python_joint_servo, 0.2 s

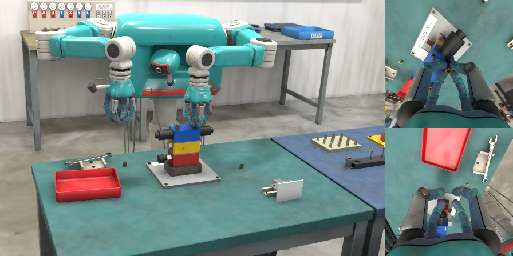R joints 80 51 -64 85 -89 96 75, 522 -233 210, -1 -1 -100, -90 43 1, 23, tips 0 -18 123, 18 0 123, 0 18 123, -18 0 123. L joints 88 20 -69 70 -93 93 160, 500 14 180, 0 1 -100, -5 100 1, 12, tips 0 13 124, 14 0 124, 0 -12 123, -12 0 124. Torso joints 473. Base. Camera 1971 -357 707, -92 22 -34, 22 97 5
right.servo_j([1.404, 0.888, -1.122, 1.478, -1.559, 1.681, 1.315])
right.gripper.move(0.023)
right.move_thumb(0.000, -0.018, 0.123)
right.move_index(0.018, 0.000, 0.123)
right.move_middle(0.000, 0.018, 0.123)
right.move_ring(-0.018, 0.000, 0.123)
left.servo_j([1.541, 0.350, -1.205, 1.221, -1.627, 1.626, 2.788])
left.gripper.move(0.012)
left.move_thumb(0.000, 0.013, 0.124)
left.move_index(0.014, 0.000, 0.124)
left.move_middle(0.000, -0.012, 0.123)
left.move_ring(-0.012, 0.000, 0.124)
torso.move(0.473)
base.move(0.000, 0.000, 0.000)

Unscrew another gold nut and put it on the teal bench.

right.move_index(0.019, 0.000, 0.123)
left.servo_j([1.548, 0.354, -1.216, 1.225, -1.618, 1.616, 2.276])
left.gripper.move(0.017)
left.move_thumb(0.000, 0.016, 0.123)
left.move_index(0.018, 0.000, 0.123)
left.move_middle(0.000, -0.016, 0.122)
left.move_ring(-0.016, 0.000, 0.123)
